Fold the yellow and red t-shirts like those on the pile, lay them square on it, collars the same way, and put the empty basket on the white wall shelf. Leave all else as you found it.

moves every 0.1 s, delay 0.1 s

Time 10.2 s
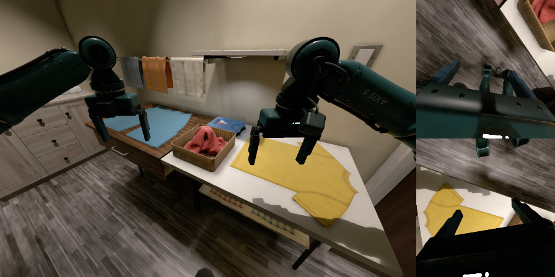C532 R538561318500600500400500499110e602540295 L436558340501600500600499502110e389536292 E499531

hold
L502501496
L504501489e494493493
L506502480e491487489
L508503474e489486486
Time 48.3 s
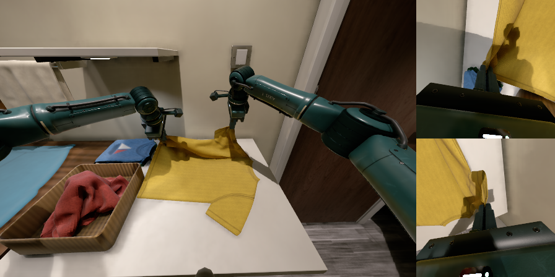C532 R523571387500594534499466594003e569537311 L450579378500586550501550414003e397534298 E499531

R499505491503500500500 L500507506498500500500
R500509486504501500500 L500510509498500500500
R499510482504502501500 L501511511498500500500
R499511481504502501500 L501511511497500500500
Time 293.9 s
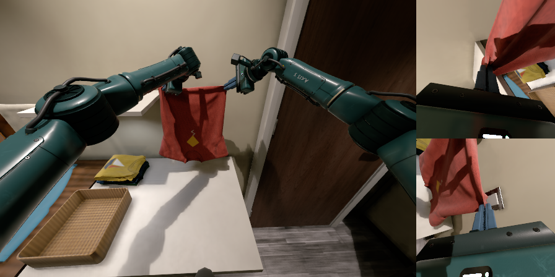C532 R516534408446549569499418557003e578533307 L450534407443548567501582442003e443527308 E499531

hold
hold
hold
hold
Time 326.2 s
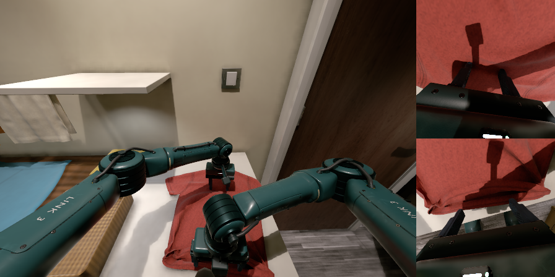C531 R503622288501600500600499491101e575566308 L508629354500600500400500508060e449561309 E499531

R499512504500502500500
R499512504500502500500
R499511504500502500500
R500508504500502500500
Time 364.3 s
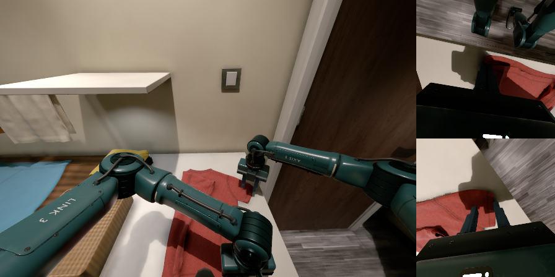C532 R541626351500600500589500455035e594562300 L517631284500600501400500499003e448563309 E499531

R499509501
R499507501
R499505500500500500497
R499505500500500500509
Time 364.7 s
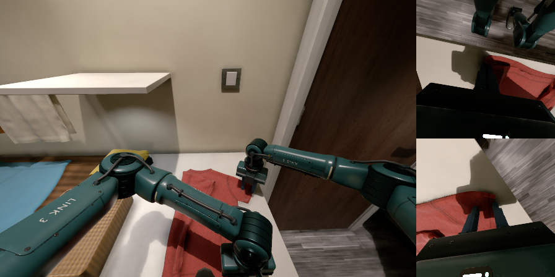C531 R540629352500600500589500455031e593564300 L517631285500600501400500499003e448563309 E499531

hold
hold
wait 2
R500505500499500500493
R499505500499500500490
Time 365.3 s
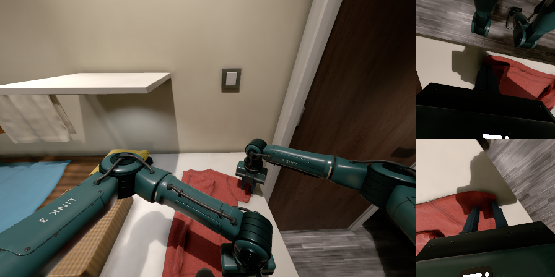C531 R540629352501600500589499455030e593564300 L517631285500600501400500499003e448563309 E499531

R498505501500500500490
R498504501500500500490
R498504501
R498504501499500500497
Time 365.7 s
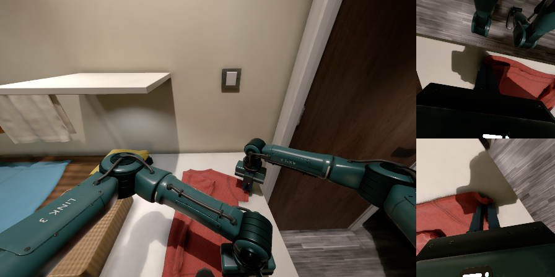C531 R539629353501600500589499455011e592564301 L517631285500600501400500499003e448563309 E499531

R497504501
R497504501500500500495
hold
R498504500
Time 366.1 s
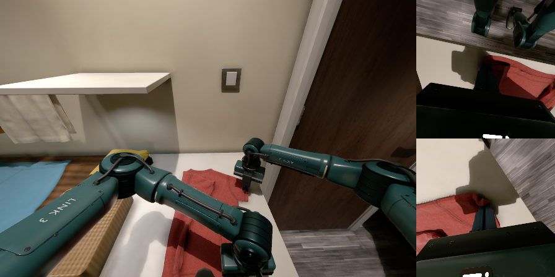C531 R538629353501600500589499455003e591564302 L517631285500600501400500499003e448563309 E499531

R498504500
hold
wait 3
R496500500500499500500 L497501501
R492495500500497499500 L496498501500500499500
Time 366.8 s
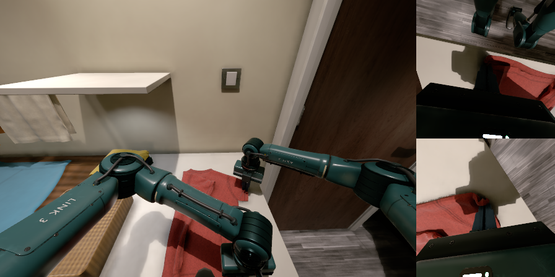C531 R538629353501600500589499455003e591564302 L517631285500600501400500499003e448563309 E499531

R488488500500495498500 L496494500500500498500
R486483500501494498500 L496491500500500497500
R485483500501494498500 L495491500
R485484500501494498500 L495492500500500498500
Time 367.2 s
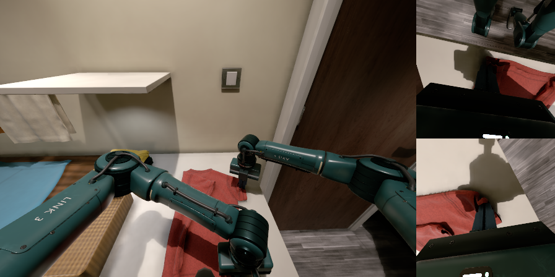C532 R533625353503600501592497460003e588562303 L516628284503600501400503499003e445562310 E499531

R484485500501493498500 L495492500500500497500
R484485500501493497500 L495493501500499497500
R484486500501493496500 L495494500500500496500
R484486501501492494500 L494495500500500495500
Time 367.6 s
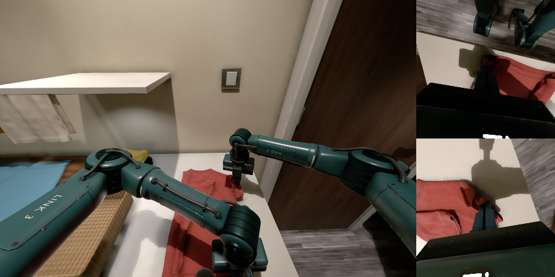C532 R527618353507600503595495469003e583559306 L514625284507600501400507498003e441560310 E499531

R483486501502491493500 L494496500500500494500
R481485501502490493500 L493496500500500493500
R482488500502491493500 L493497500500500493500
R482491500502491493500 L493498501500500493500
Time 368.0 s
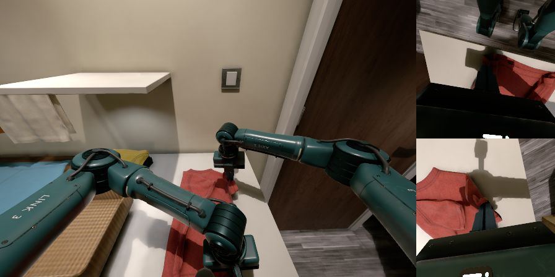C532 R519612353515599506597486481003e575555310 L511623284515599501401515498003e433561310 E499531

R482497500502491493500 L494499501500500493500
R481501501502490493500 L494500500500500492500
R481506500503491492500 L493502500500500492500
R481509500503491492500 L493504500500500491500
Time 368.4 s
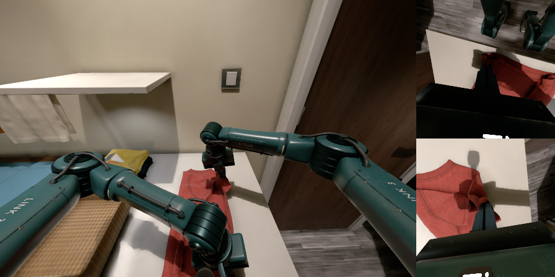C532 R512610353524596511597476494003e565552312 L508622285526597501403526498003e424562308 E499531

R481511500503491493500 L493505500500500491500
R481512500503491493500 L493505500500500491500
R481513500503491493500 L494505500500500492500
R482513500503492494500 L494505500500500493500
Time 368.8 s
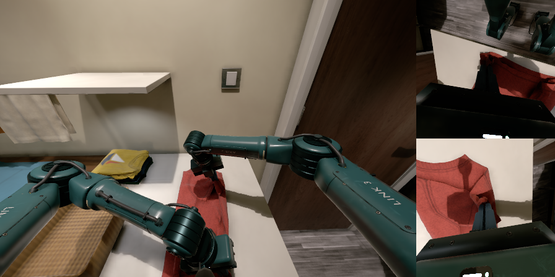C532 R504614354533592519594465505003e553553313 L505624284538593501407538499003e413566304 E499531

R483512501503493495500 L494505500500500493500
R483512500503493495500 L494505500501500493500
R483513500503493495500 L495505500501500493500
R486513500503494495500 L496504500500500494500
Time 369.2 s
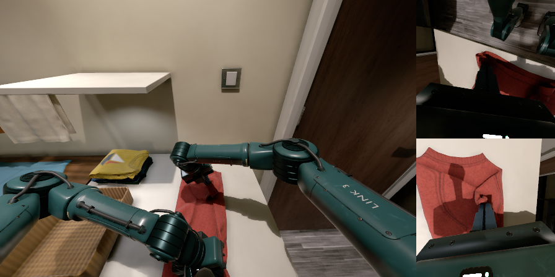C532 R496619354538588527589457514003e543556312 L503626285547588501412547499003e404569300 E499531

R489510500502495496500 L497504500500500495500
R491507500502496497500 L497503500500500496500
hold
hold
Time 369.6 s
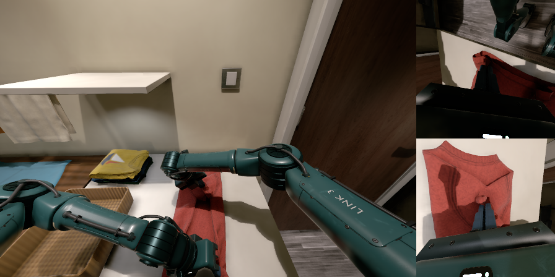C532 R491624354542585533585451518003e536558310 L501628285554584501416554499003e398571296 E499531

hold
R500500500 L500501500
hold
L500501500
hold
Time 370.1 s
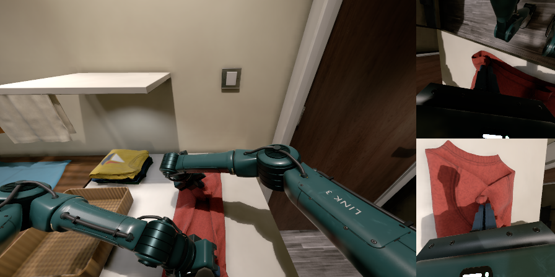C532 R491624354542585533585451519003e536558310 L501628285555584501416555499003e398571295 E499531

hold
R498501500500500500514 L500500500500500500506
R497501500500500500515 L500500500500500500514
R495500500 L498499500500500501500
R494498500499500501506 L497498500
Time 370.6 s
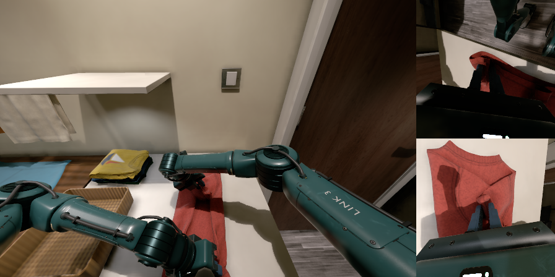C532 R490624354542585533585451518018e535559310 L501628285554584501416554499017e398571295 E499531

R493495500499499502500 L495494500500500502500
R494491501499499503500 L494491500500500502504
R494488501499499503500 L494488501500500502500
R494487501499500503503 L493487500500500502500
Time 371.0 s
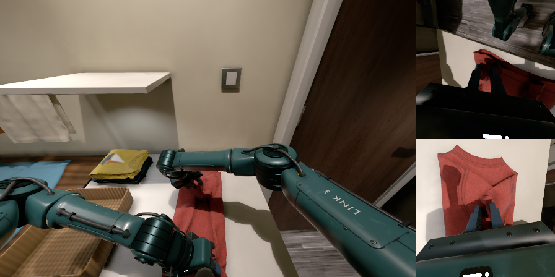C532 R487622354539586532586454520021e534558310 L499625284552585501415552499021e397569296 E499531

R495487501499500502500 L494488501500500502500
R497490501499499502500 L494491501
R502493502499496502500 L494493504499497502500
R507496504498493502500 L493494507497493502505
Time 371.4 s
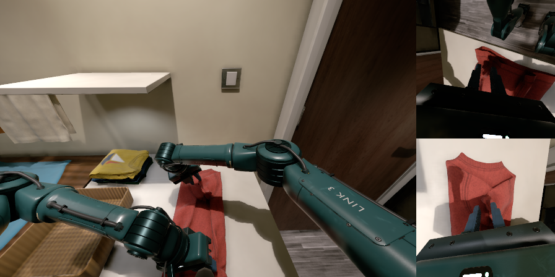C532 R485617354535588532588457522024e534555310 L496620285550586501414550498021e396565296 E499531

R510496506496489502500 L491493512496489502500
R512496507495487502505 L488492516495486503500
R513496508496486502500 L486492518495486503500e492487496
R512497508496486503503 L487493519495486503500
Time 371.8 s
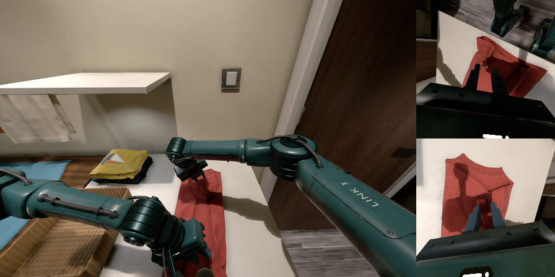C532 R490615357528591532584461538028e542553312 L492617290547588504414546480026e393562295 E499531

R512497508495486503500 L486494519495486503500
R512497507495485502500 L486495520495486503500
R511498507495485502500 L486496521495486503500
R510499507495486503500 L486497521495485503500
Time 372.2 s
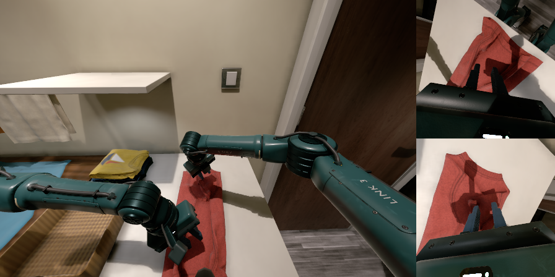C532 R495614360517594530575467558027e552552313 L486614299542591507418541460026e389557292 E499531

R510499507496487503500 L486498522495485503500
R510500507496487503505 L487499523495486503504
R509500507496487502500 L487500525495486503500
R509501507496487502497 L488501526495486503500
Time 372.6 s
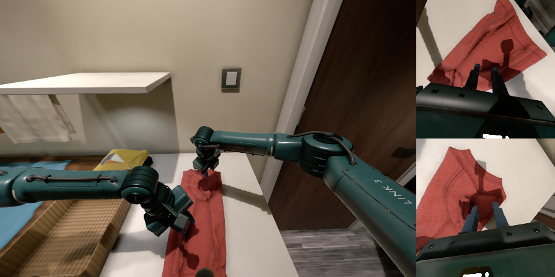C532 R499614363508596526563475574032e560552313 L481613308536593508427534440030e387555291 E499531

R509501507496487502500 L489501528496486503500
R509501507496488502500 L490501530496486503500
R508501508496488502500 L491501532495486503500
R507501507496488503500 L491500533495485503500
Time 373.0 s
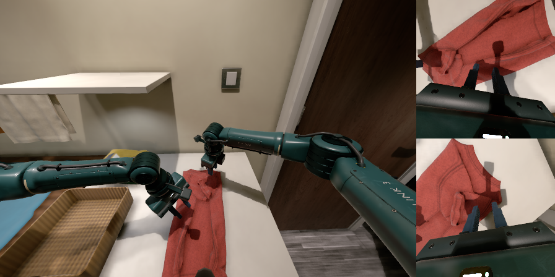C532 R503614366500598521548481585029e564553312 L476614320531595509440526424030e388555292 E499531

R507501507496487502500 L492500533495485503503e510494509
R507501507496487502500 L492501534495486503500
R506501507496487502504 L493501535495486503500
R506501507496488502500 L494501535495486503497
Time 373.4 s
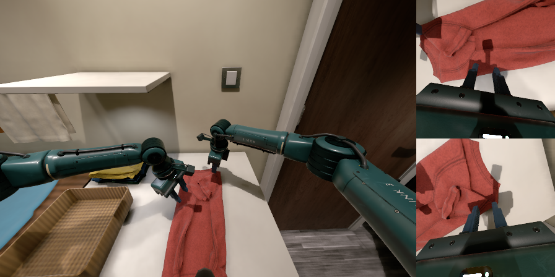C532 R506614369494599515532488594029e566554312 L472613335525597507457518411033e392553295 E499531

R505501506496489502500 L494501534496486503500
R505502505496489502500 L495502534496486503500
R504503505497490502500 L496503535496487502500
R503504506498492501500 L497504535496489502500
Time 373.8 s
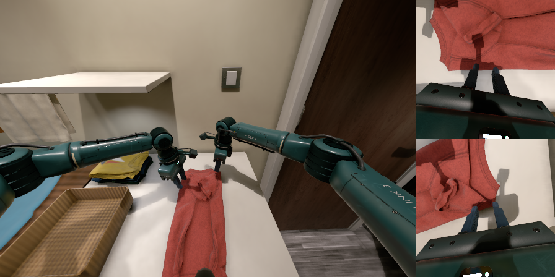C532 R508614371489599507516495599033e565555312 L470614350520598505476510403030e399553300 E499531

R503504506498493501500 L498505537497489502500e528500514
R502505506498493501500 L500506537497489503500e533501514
R502506506498494501500 L502507537497490503505e538501514
R501506505498494501500 L502508533497491502500
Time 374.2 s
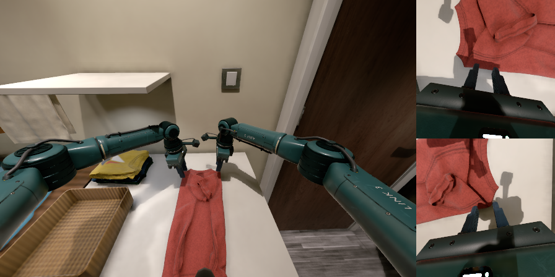C532 R509617374486599503505498600033e562557312 L470616365516599502491504400030e411554306 E499531

R501505504498495501500 L502506527498492501500
R500503502499496501500 L502505520498494501497
L501503511
R501500501
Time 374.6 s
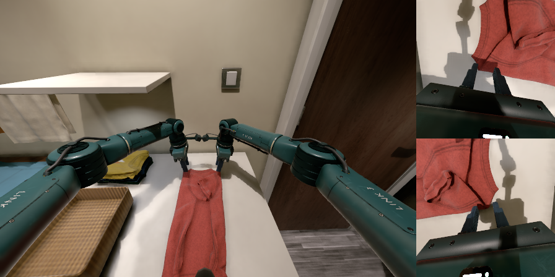C532 R509619375484599499498500600033e558558312 L471618376514599500502500400035e426556310 E499531

hold
hold
R500500500
hold
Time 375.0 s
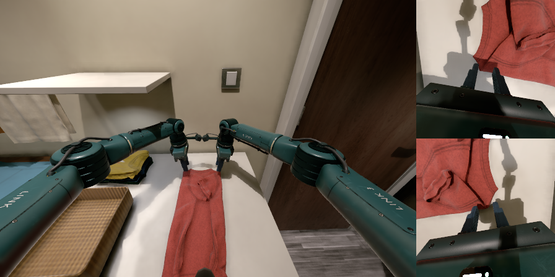C532 R509619375485599500498500600033e558558312 L471618376514599500501500400032e428556310 E499531

hold
hold
hold
L500499500
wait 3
R499504498499500499500 L500504499499500501500
R499509496497500497500 L501509497498500502500
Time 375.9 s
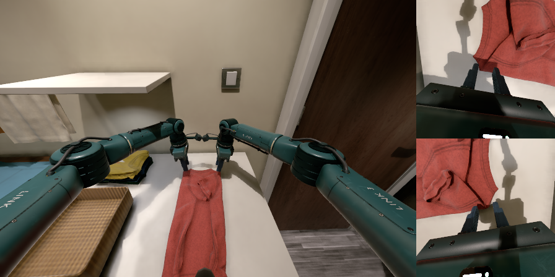C532 R509619375485599500498500600033e558558312 L471618376514599500501500400032e428556310 E499531

R499515494496500496500 L501515496496500504500
R499518494496500496500 L500518496496500504500
R500518496 L501519497497500503500
R499516498 L500517498
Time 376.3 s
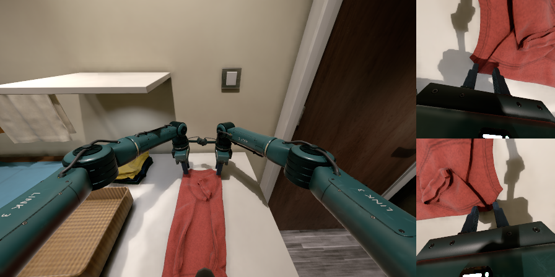C532 R509624373489599495498505600033e553560312 L471623375510599496502496400032e433559310 E499531

R500513500 L500514499
R500511500500500500497 L500510500
R500506500500500500509 L500506500
R500507500500500500490
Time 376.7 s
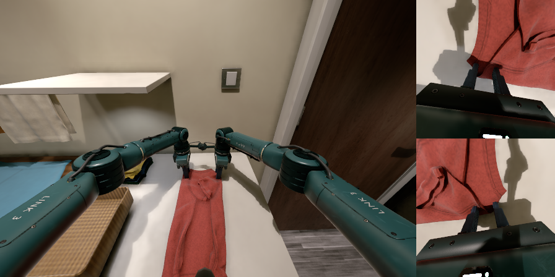C531 R509629373490599494498506600033e551563312 L471629375509600495502495400032e435561310 E499531

R500507500500500500514
hold
hold
R500506500500500500493
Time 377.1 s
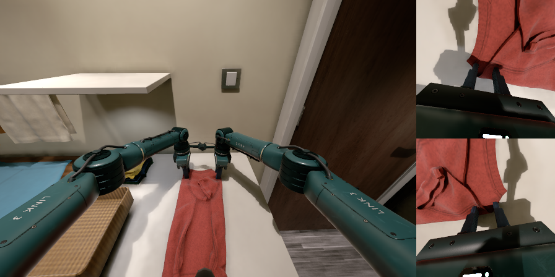C531 R509629373490599495498505600038e551563312 L471629375508600496502496400032e435562310 E499531

hold
hold
hold
hold
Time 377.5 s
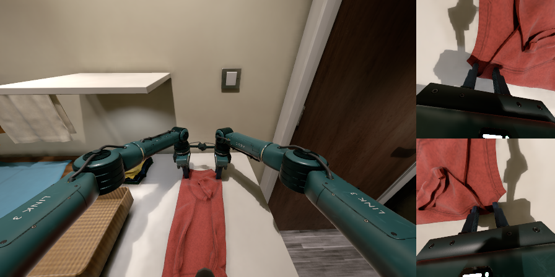C531 R509629373490599495498505600032e551563312 L471628375508600496502496400032e435561310 E499531

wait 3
R501506499500500500493 L500506499500500500493
R501506498500500500490 L500505497500500500490
R501506497500500500490 L499505497499500500490
R500506497500500500490 L499505497499500499490
